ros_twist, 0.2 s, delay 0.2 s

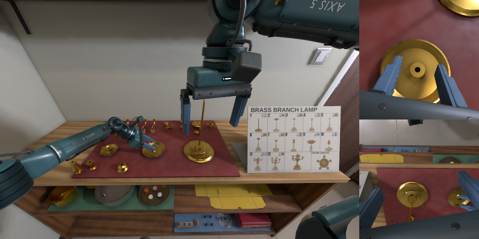R 320 -148 343, 0 0 -100, 0 100 0, 110. L 602 4 56, 5 -69 -73, -100 -8 0, 50. Base. Head -14 31. Camera 116 -22 495, 83 -21 -52, -25 -97 0

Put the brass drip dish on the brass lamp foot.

right_twist: {linear: {x: 0.000, y: 0.000, z: 0.000}, angular: {x: 0.00, y: 0.00, z: 0.00}}
right_gripper: {position: 0.110}
left_twist: {linear: {x: -0.001, y: -0.005, z: -0.021}, angular: {x: 0.00, y: 0.00, z: 0.00}}
left_gripper: {position: 0.050}
cmd_vel: {linear: {x: 0.000, y: 0.000}, angular: {z: 0.00}}
head: {pan: 0.00, tilt: 0.00}
